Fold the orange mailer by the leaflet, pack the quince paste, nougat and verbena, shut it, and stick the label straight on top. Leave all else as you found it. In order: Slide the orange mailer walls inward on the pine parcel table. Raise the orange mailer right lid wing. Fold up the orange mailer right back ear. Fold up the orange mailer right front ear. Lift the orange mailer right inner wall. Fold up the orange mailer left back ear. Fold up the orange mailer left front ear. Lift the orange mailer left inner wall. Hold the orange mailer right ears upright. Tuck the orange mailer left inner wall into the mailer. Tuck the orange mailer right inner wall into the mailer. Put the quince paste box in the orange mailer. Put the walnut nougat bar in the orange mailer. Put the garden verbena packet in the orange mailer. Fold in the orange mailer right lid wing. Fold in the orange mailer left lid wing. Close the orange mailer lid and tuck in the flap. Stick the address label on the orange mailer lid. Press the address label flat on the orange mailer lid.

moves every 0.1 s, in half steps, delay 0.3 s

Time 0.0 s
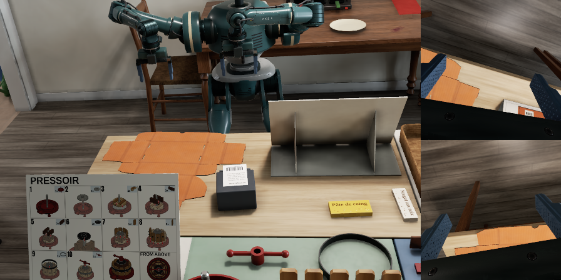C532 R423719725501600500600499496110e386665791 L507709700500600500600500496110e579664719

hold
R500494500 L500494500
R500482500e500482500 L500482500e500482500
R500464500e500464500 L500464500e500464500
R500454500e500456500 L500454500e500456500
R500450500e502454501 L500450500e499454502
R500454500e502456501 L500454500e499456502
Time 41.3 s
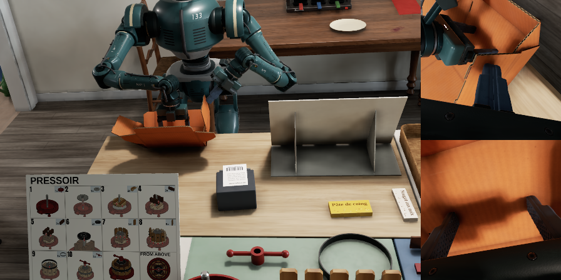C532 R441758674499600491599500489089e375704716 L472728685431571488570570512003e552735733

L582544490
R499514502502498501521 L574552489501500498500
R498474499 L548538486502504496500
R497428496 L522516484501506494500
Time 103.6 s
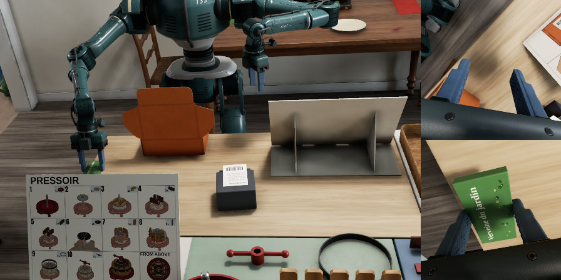C532 R376741605497597476599500488054e362675691 L520708667500600500540500408053e588658700

B499499500
B492495501
B479489502
B466482502
B458477502
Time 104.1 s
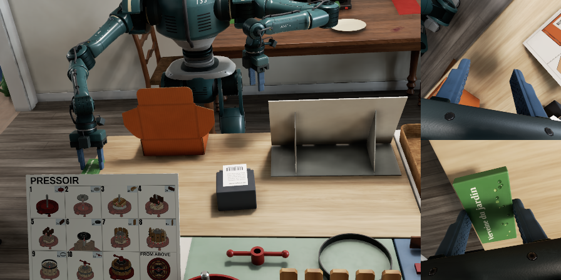C532 R375741605497597476599500488054e362675691 L520709668500600500540500408053e588658700

B457476503
R500500500 L500500500 B463480502
B474486501
B489494501
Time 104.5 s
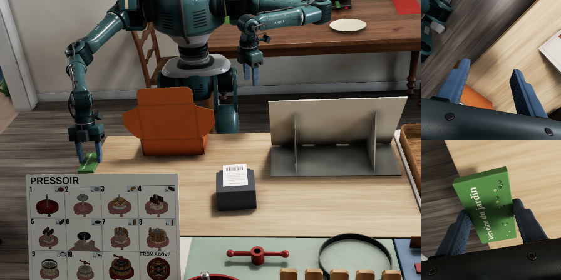C532 R371741619497597476599500489054e357675705 L515709682500600500540500408053e583658714

hold
L503504495502500501500
hold
L498498504
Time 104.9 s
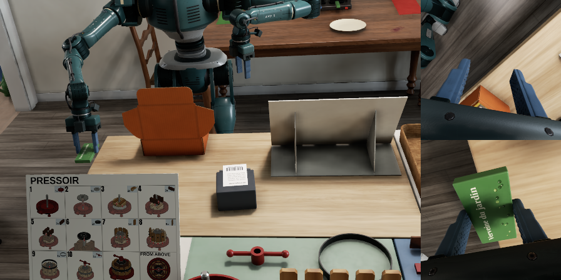C532 R366740631498597476599500489054e352675717 L510708695501600499541499409053e578658728

hold
hold
hold
hold
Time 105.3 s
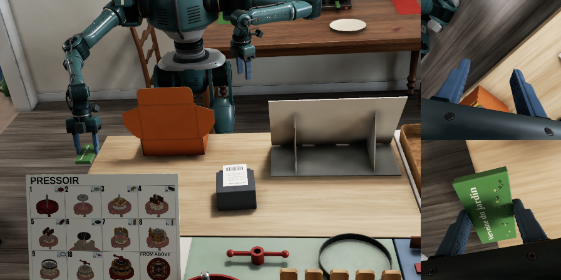C532 R367740630498597476599500489054e352675716 L511709694500600500541500409053e578658727

R501498546502482496500
R504494592505464494500
R511488609505456494500
R525480603504454493500
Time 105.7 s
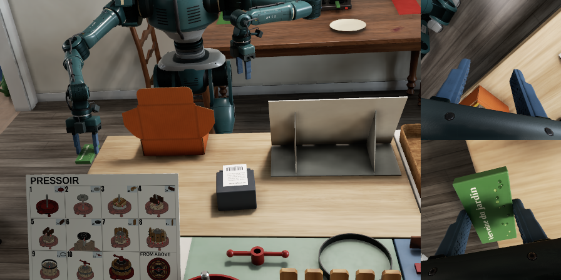C532 R367740630498597476599500489054e352675716 L511709694500600500541500409053e578658727

R543476595504452493500e453486557
R557472586504450493500e468484540
R570468573504450493500e482486522
R581466560501450494500
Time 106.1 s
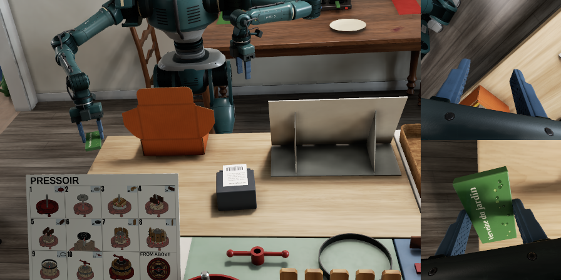C532 R370738651508597479598496520054e336674732 L510709694500600500541500409053e578658727

R591466547500450496500
R597470535497452496500
R602476521496452498500
R604482511496454500500
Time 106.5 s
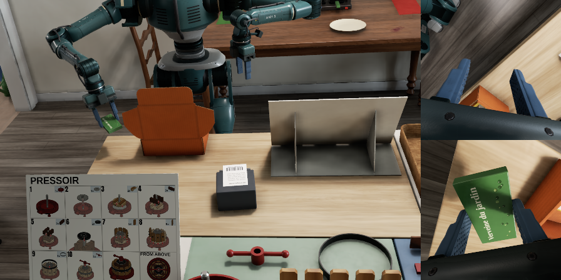C532 R385731667520597486583491554054e332671738 L511709694500600500541500409053e578658727

R607490502496456500500e552504439
R605498493496456500500e563504436
R603508484495456502500e572506436
R601520476494458503500
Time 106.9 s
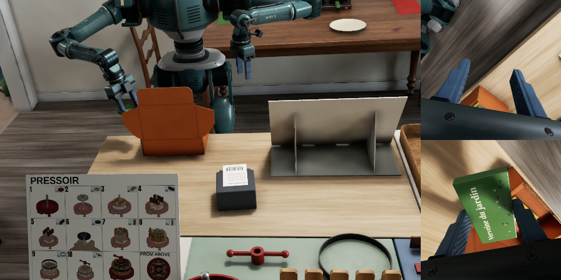C532 R410725673525596492555493583054e341673726 L511709694500600500541500409053e578658727

R595532468494460503500
R585536467494464503500
R551526479494478503500
R517508493
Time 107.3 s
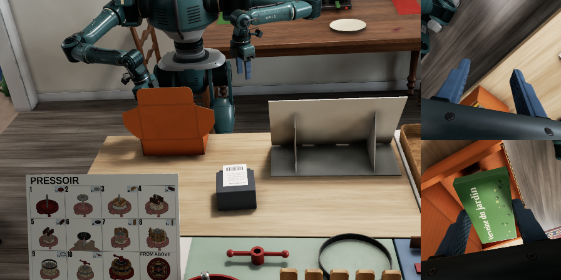C532 R433728669525597497524497597054e359675712 L511709694500600500541500409053e578658727

R498500499498500499500
hold
R498506499
R499528497
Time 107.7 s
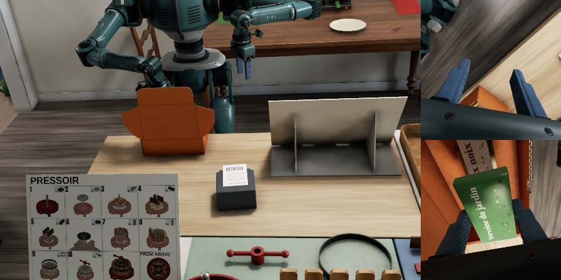C532 R442732665524597497511500599054e366676709 L511709694500600500541500409053e578658727

R498552495500502500500
R498560495
R498554495500502500500
R500544496
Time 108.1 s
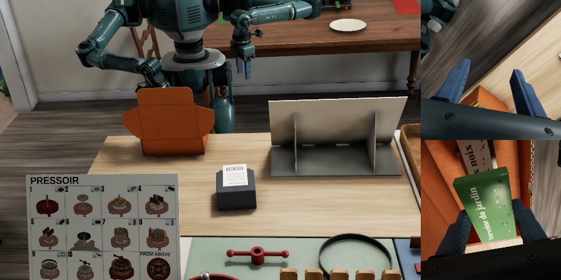C532 R442735665524597497511500599054e366678709 L511709694500600500541500409053e578658727

R501536498500500500515
R500524500
R497510501
hold
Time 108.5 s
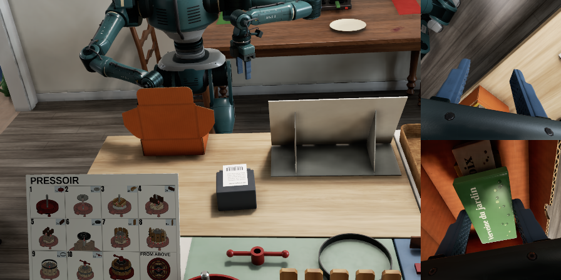C532 R442747664524597497512500599054e369683710 L511709694500600500541500409053e578658727

R500500500
hold
hold
R500500500
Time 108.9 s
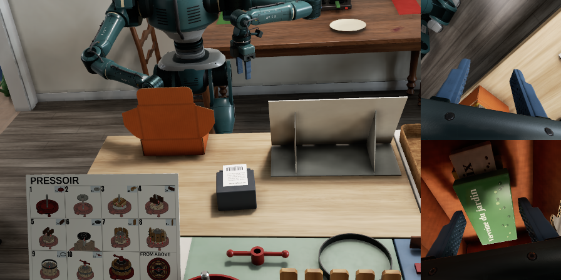C532 R442750664524597497512500599069e369685711 L511709694500600500541500409053e578658727

hold
R500494500 L496498495500502500487
R500458504e489476494 L470488471500512504500
R500420509500500500471e480460492 L443478441499522506500
R494406512e474454493 L432470427498524508500
R483410516 L438466425498522508500
R459414522499502497500 L442466420498522508500
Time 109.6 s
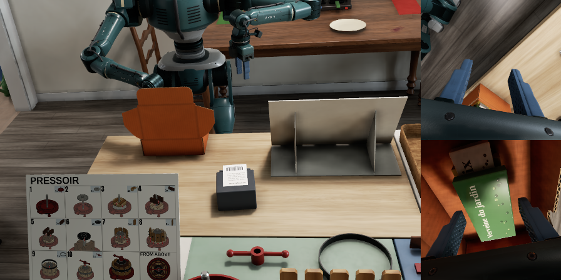C532 R442743665524597497512500599069e367680710 L506707690498600500535501406040e573658720

R437420526500502496500 L443470419499522506500
R427420523502502496500 L444476417498522508500
R425418518501502498500 L448486414496520507500
R424418503500502500500 L455504413496520507500
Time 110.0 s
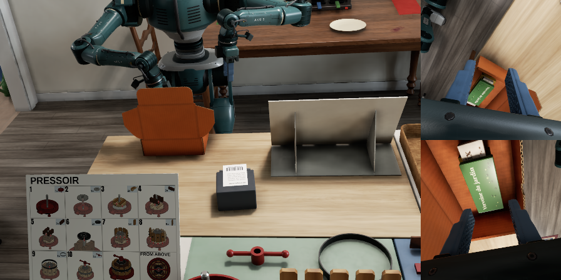C532 R435724669525597496513501599040e356672713 L492700672492600500518502402040e560657705

R422426485501502503500 L455522413498522508500e441504467
R433458456503502506500 L460542416498522508500
R445490429502502510500 L467550424496522507500
R453516408501502512500 L482536452495514504500
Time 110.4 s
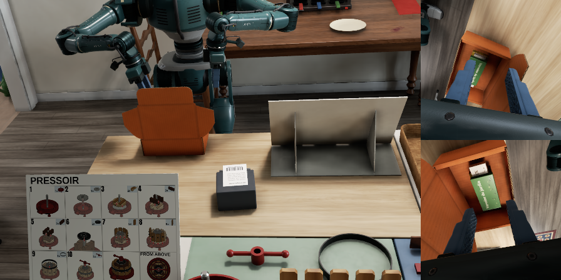C532 R420707671526596495514501599040e346666718 L482698656488599501503501400040e549658698

R458526406502502510500 L495514484
R476518442501502507500
R494506481 L502500501
R499502497
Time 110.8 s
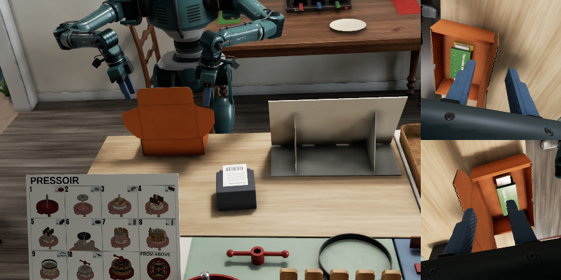C532 R407703657520598497516500599040e348661716 L475706641483599502488500401040e537660692

hold
hold
hold
hold
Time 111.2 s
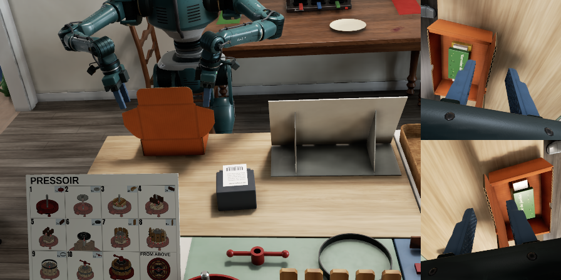C532 R404706650517599497517500599040e352661713 L475706641483599501488499401040e538660692

L501500498
hold
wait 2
R500524500 L501524503499498502500
R503546499497498501500 L501548503499496502500
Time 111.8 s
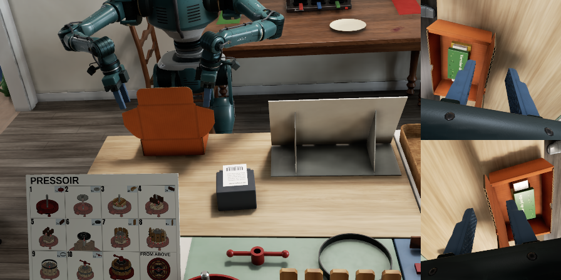C532 R404706650517599497517500599040e352661713 L475706641483599501489499401040e538660692

R503556499497496501500 L502556501498494499500
R501550498498498499460 L499550502498496499460
R500532500498498499500 L501530503
L500510500
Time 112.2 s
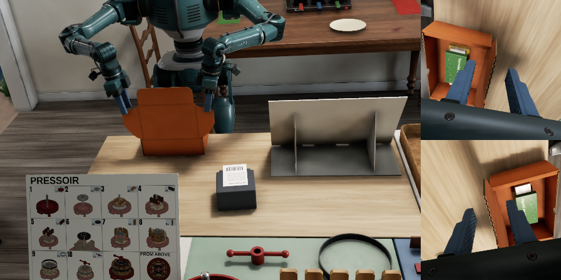C532 R404712649517599496516501599040e352664714 L475713641482598500491499400040e538663693

L500500500
hold
hold
hold
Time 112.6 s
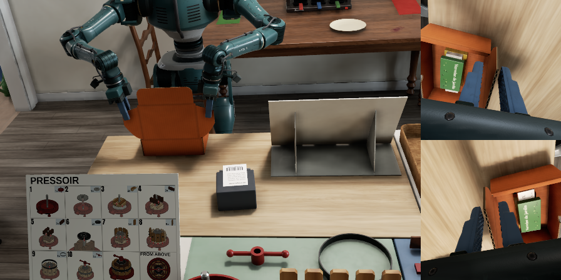C532 R404718649517598495514502599012e352667714 L475718641483598500492498400012e539666694

hold
R501500503500506500500 L501500503500492500500
R505500512500538500500 L497500514499462502500
R511500522498572499500 L494502524499428502500
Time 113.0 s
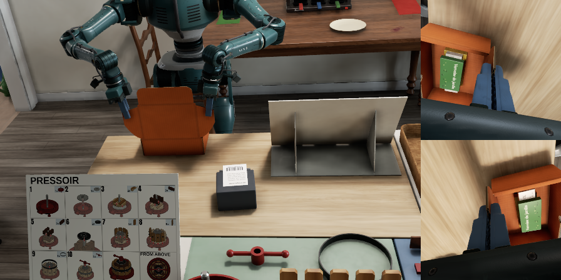C532 R404718649517598495515502599002e352667714 L475718641483598499492498400002e539666694

R517502527499586497500e481504515 L490502528500414504500e523502512
R522502527497590496500 L487502529500412504500
R526502525497590496500 L483504529497412505500
R527504521496588495500 L479504527497412505500
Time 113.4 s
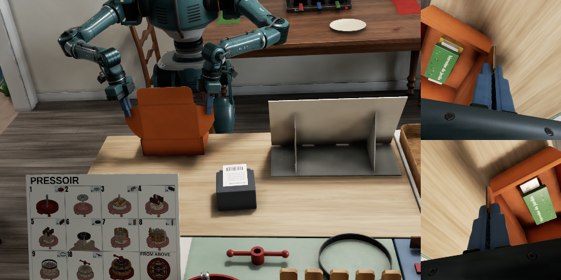C532 R406718653514598487557503582002e349668717 L474718646484598490537497407002e544667696

R528504519491586495500 L476506524495412509500
R529506517488586494500 L475506523490414511500
R526510516484582492500 L477510522487420511500
R521514516480572492500e516520495 L484514523482430513500
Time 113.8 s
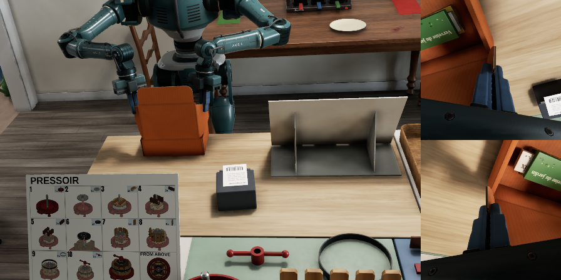C532 R411719658506597477593503536002e349670718 L471719651489597479582497443002e544669697

R512522524463544497500 L492524528467456512500
R504532531449516503500 L502534530450484510500e527530523
R500538534444504507500 L508540533444496507500
R500538530449502507500 L508538531450498506500
